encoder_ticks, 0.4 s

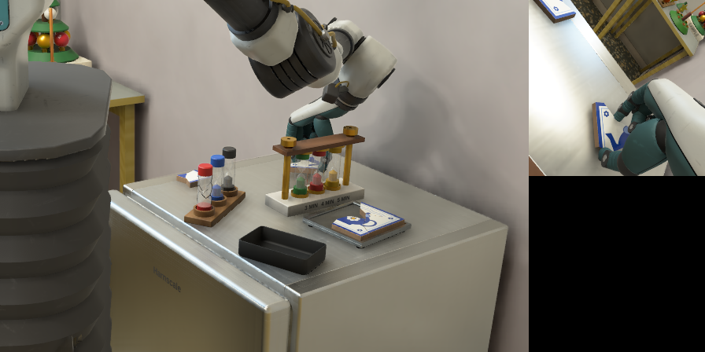R joints 32 40 52 68 -75 -79, 491 -498 754, 5 -5 -100, 66 75 -1, 23, tips 15 20 124, 15 72 125, 6 44 71, -10 40 63, -21 39 57. Torso joints 338. Base. Camera -928 -201 1251, 93 -14 -34, -13 -99 5
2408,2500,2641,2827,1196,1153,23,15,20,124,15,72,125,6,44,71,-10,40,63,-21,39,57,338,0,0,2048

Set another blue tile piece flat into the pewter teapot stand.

2241,2559,2959,2775,1314,1599,8,16,32,122,17,60,123,6,44,66,-10,40,59,-21,39,54,338,0,0,2048
